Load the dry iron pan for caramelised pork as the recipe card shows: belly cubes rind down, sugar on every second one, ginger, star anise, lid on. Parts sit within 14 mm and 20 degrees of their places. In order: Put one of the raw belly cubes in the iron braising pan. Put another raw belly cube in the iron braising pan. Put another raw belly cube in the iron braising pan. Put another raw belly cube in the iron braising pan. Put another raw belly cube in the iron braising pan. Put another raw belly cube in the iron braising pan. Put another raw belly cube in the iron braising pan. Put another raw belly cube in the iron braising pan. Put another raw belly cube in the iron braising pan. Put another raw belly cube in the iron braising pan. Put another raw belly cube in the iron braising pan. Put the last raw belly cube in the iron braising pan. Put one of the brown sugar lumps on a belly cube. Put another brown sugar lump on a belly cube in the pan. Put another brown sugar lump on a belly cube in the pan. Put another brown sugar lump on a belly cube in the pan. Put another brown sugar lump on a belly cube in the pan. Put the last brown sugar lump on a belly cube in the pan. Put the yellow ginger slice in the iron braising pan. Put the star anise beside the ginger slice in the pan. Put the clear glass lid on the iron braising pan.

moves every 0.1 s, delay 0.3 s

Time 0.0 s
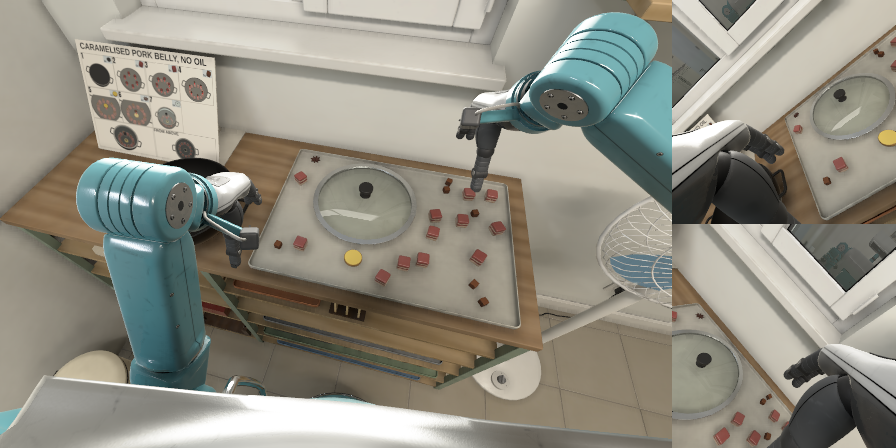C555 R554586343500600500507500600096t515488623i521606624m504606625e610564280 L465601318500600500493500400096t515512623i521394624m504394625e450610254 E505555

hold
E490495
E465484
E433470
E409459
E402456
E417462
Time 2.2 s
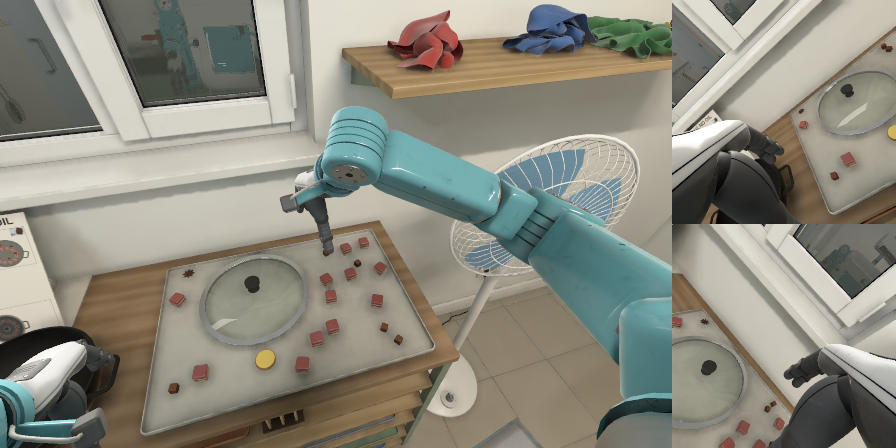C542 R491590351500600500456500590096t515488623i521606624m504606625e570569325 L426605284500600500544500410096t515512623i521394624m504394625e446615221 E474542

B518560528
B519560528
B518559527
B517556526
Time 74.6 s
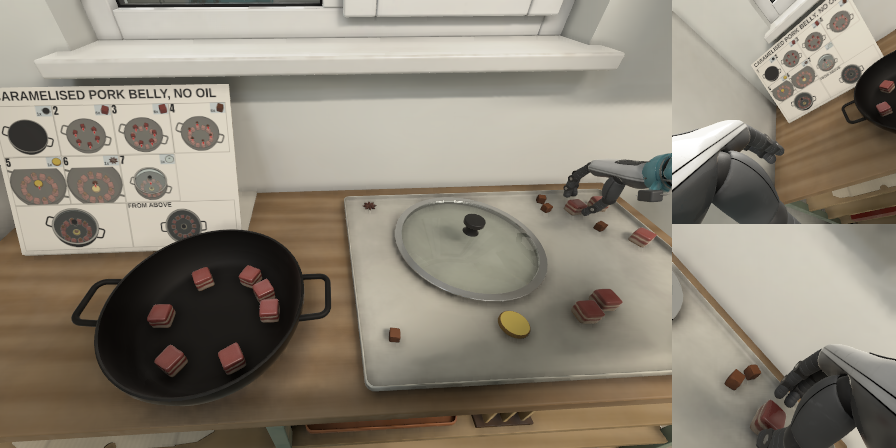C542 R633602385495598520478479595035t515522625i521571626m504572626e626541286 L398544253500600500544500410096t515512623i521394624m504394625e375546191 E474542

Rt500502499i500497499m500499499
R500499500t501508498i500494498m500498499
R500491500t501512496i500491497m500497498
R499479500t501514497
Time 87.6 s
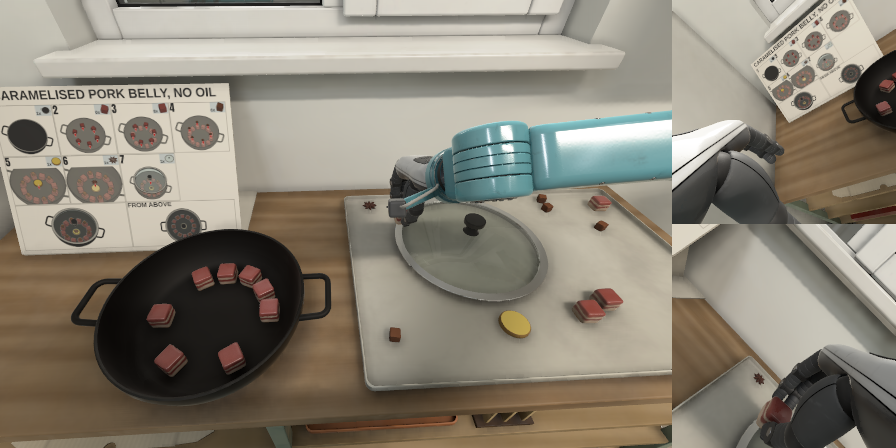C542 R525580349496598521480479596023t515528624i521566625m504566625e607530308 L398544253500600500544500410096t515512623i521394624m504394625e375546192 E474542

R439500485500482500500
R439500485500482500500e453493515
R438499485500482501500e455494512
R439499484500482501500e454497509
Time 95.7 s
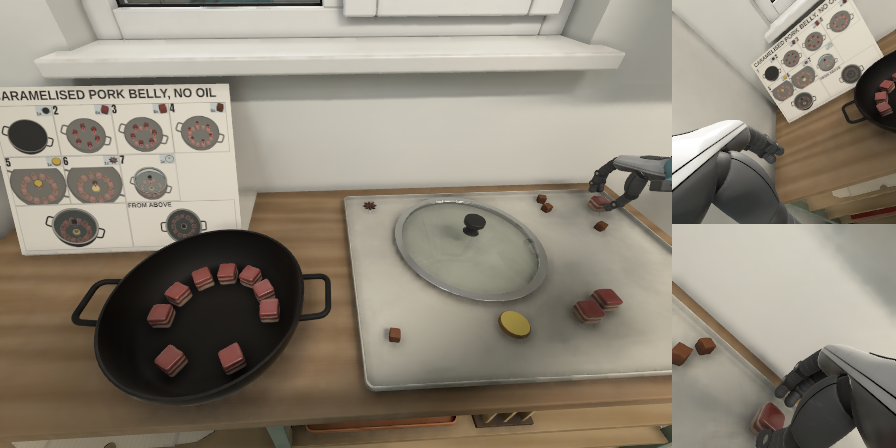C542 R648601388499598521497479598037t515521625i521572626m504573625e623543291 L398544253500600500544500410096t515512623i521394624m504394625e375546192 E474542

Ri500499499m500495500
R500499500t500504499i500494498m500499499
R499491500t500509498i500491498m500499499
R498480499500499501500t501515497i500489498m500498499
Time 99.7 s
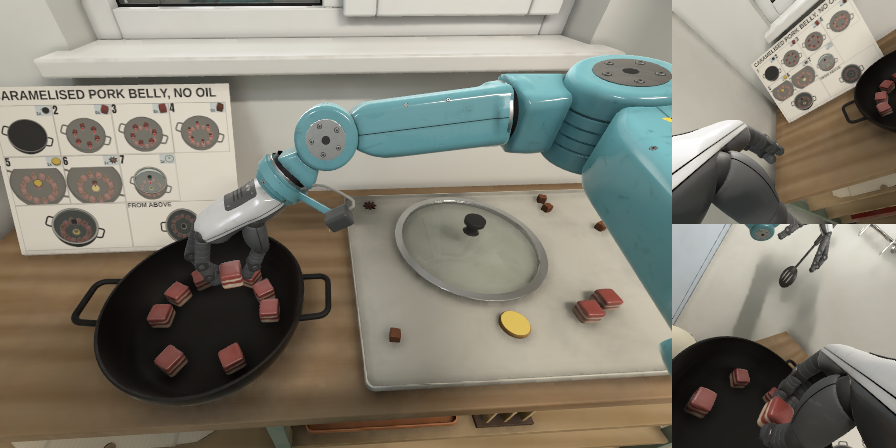C542 R462580315481598493407480469023t515527624i521564626m504566625e564531326 L398543253500600500544500410096t515512623i521394624m504394625e375546192 E474542

R474511491501493501500
R486511495501496501500
R494507498
hold
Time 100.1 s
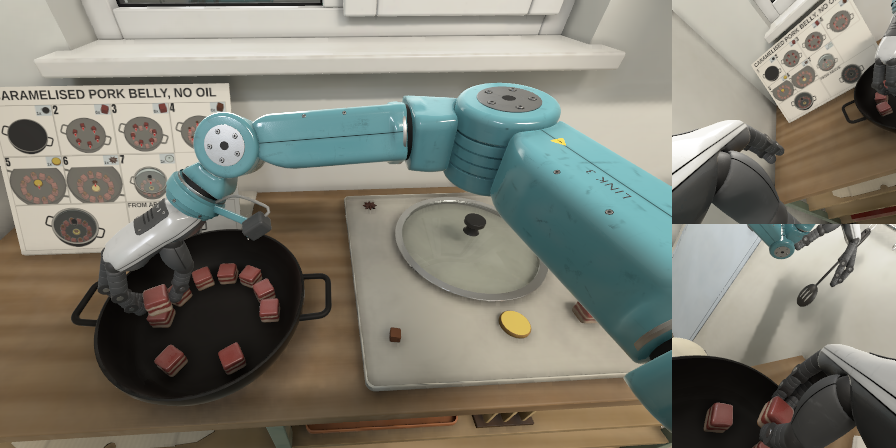C542 R442583306482598489416479451023t515527624i521564626m504566625e540538325 L398543253500600500544500410096t515512623i521394624m504394625e375546192 E474542

R500500500
hold
hold
R500506500
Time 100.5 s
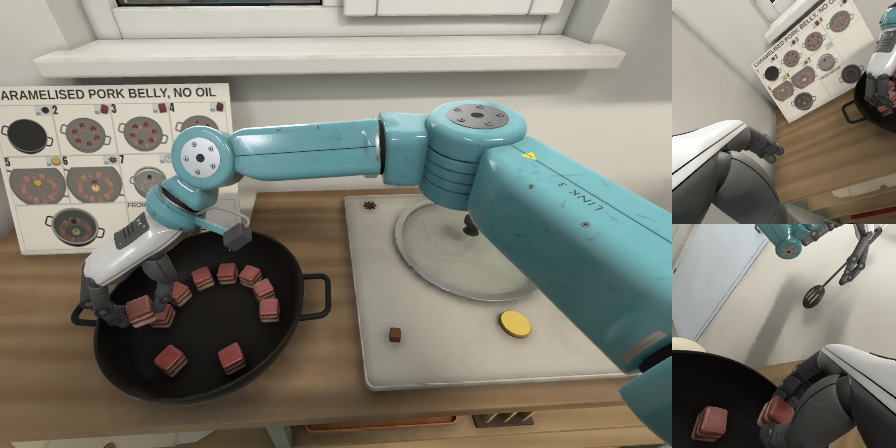C542 R438586305482598489418479448023t515527624i521564626m504566625e536541324 L398543253500600500544500410096t515512623i521394624m504394625e375546192 E474542

R500514500
R500523500
R500528500
R500527500e498513499
R500523500
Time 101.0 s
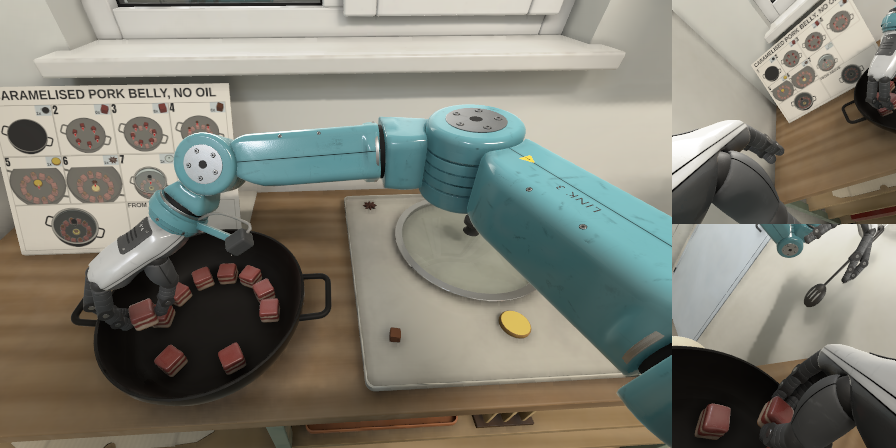C542 R438589305482598489417479448023t515527624i521564626m504566625e536542324 L398543253500600500544500410096t515512623i521394624m504394625e375546192 E474542

R500517500
R501511500t502511498i500492498
R500506500t501504499i500497499m500499499
R500503500t500499500i500501500m500501500
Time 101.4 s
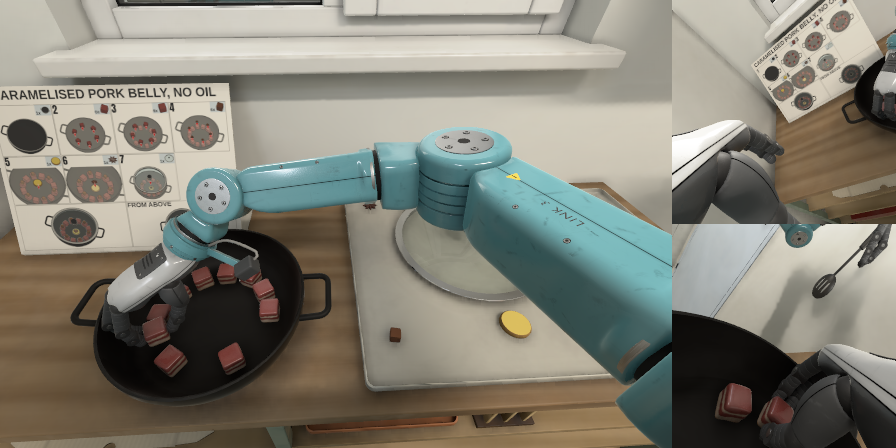C542 R438600305482598489417479448023t515527624i521564626m504566625e535548323 L398543253500600500544500410096t515512623i521394624m504394625e375546192 E474542

R500501500t500499500m500502500
R500499500t500499500i500502500m500502500
R500490500t500498500i500502500m500503500
R501478501t500495500i500507500m500505500
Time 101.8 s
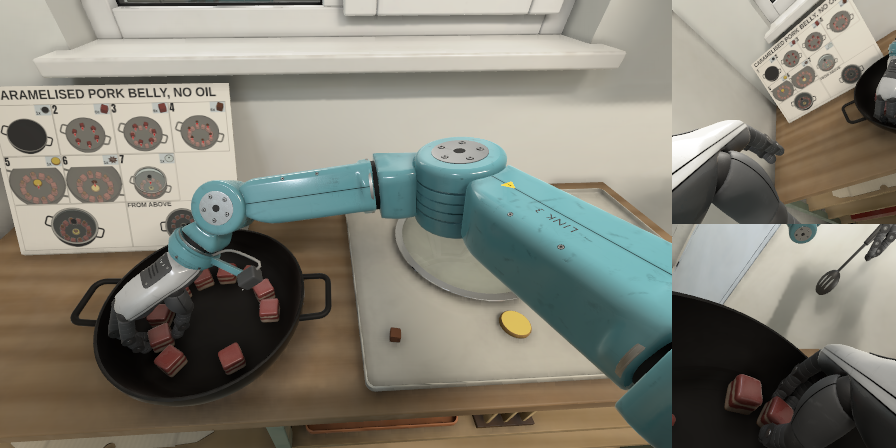C542 R438603305482598489417479448025t515525625i521565626m504566625e535550323 L399543253500600500544500410096t515512623i521394624m504394625e375546192 E474542

R507465508500503500500e510477505
R513460514500505500500t500498500i500504500
R510472511t500501500e513494503
R504490504e504519500
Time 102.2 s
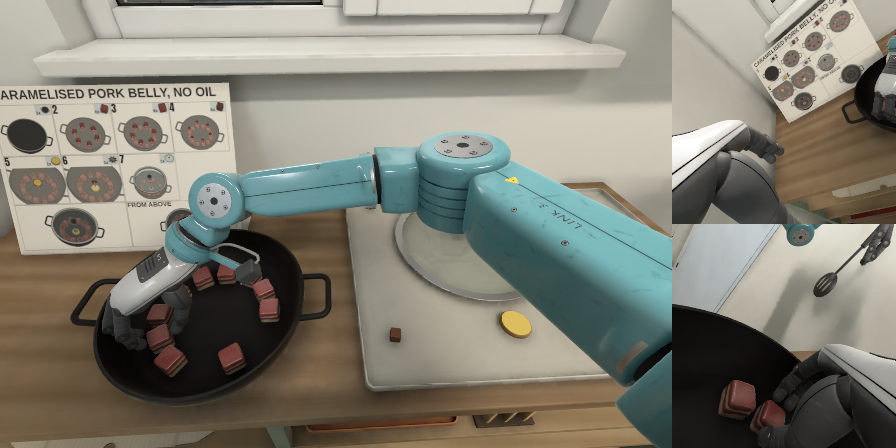C542 R438599305482598489417479448032t515522625i521569626m504570625e536548323 L399543253500600500544500410096t515512623i521394624m504394625e375546192 E474542

R500500501e499531498
Re497532496
Re495530494
Re493532491
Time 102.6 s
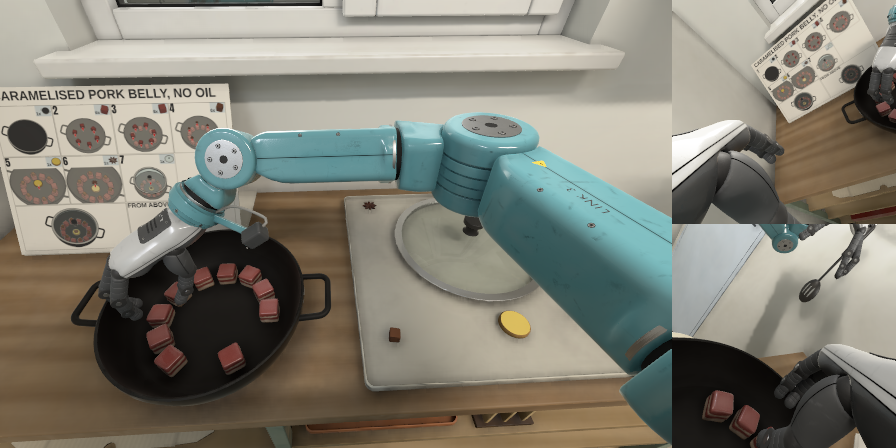C542 R442588309481598490415479451036t515521625i521573626m504572625e541546325 L398543253500600500544500410096t515512623i521394624m504394625e375546192 E474542

Re492532489
Re490531488
Re488529486
Re485528483
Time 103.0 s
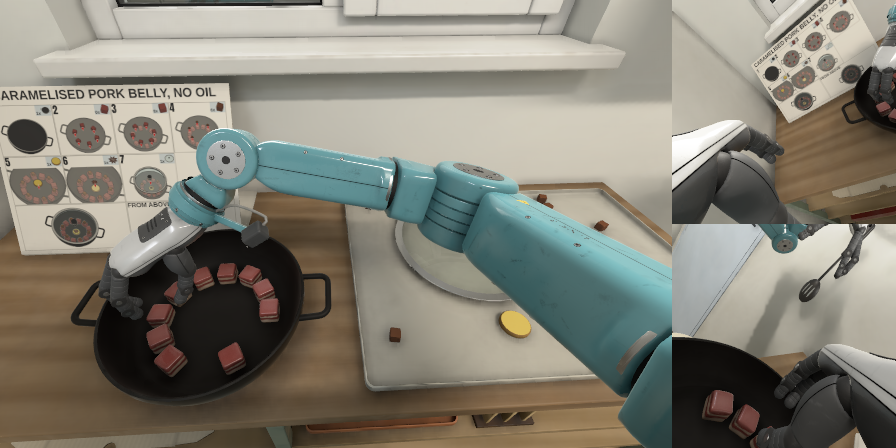C542 R442588309481598490415479451036t515521625i521573626m504572625e539559322 L398543253500600500544500410096t515512623i521394624m504394625e375546192 E474542

R503498503500501500500t500498500i500501500m501502500e488523485
R516491517500506499500
R531483533500512499500m500501500
R542482541500515500500e536500510
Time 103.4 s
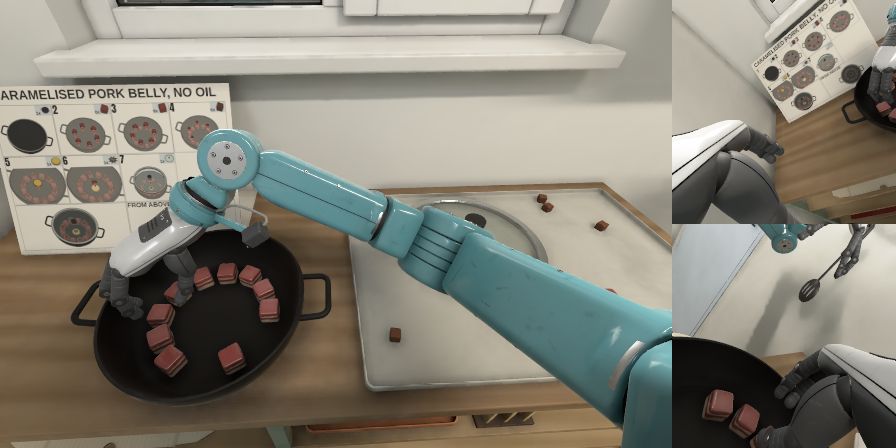C542 R442588309481598490415479451036t515521625i521573626m504572625e534572316 L398543253500600500544500410096t515512623i521394624m504394625e375546192 E474542

R545488541500516500500
R547494540500517500500
R549497539500517500500
R551499536500517500500
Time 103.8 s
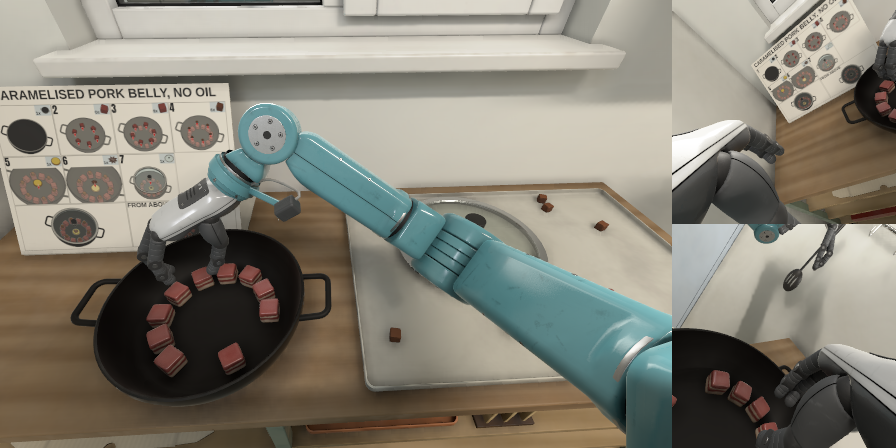C542 R453582321480598492409479464039t515520625i521574626m504574625e542574318 L398543253500600500544500410096t515512623i521394624m504394625e375546192 E474542

R552499534500518499500
R553500531500519499500
R555501528500520500500
R557501524500520500500
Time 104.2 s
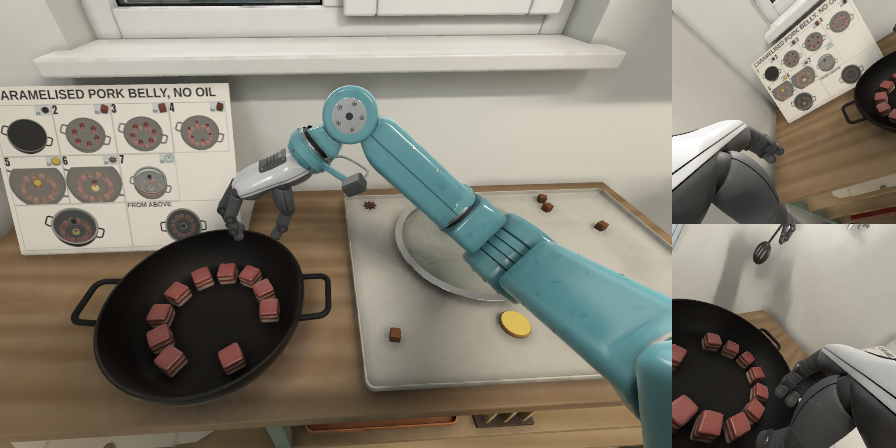C542 R473580338479598497403478488039t515520625i521574626m504574625e561575319 L398543253500600500544500410096t515512623i521394624m504394625e375546192 E474542

R559500520500520499500
R560500515500521499500
R561500511500521500500
R562501506500521500500
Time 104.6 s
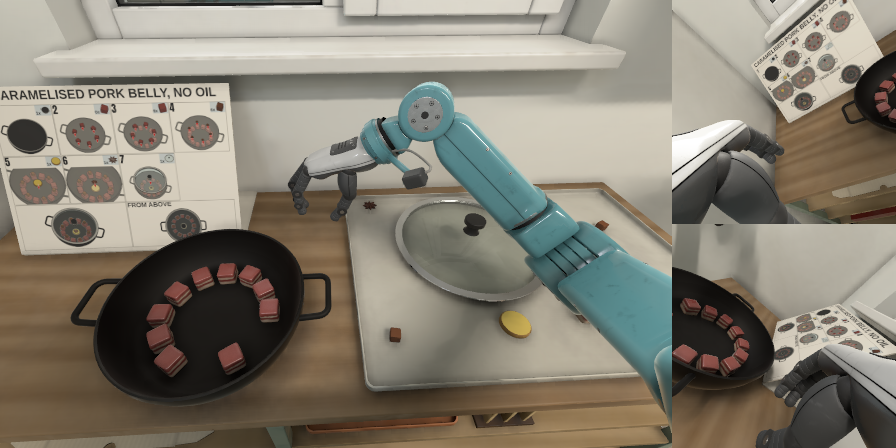C542 R497580350479598504404479517039t515520625i521574626m504574625e582576314 L398543253500600500544500410096t515512623i521394624m504394625e375546192 E474542

R561501502499521500500
R554500498499518499500
R544500495500515499500
R540501493500514499500
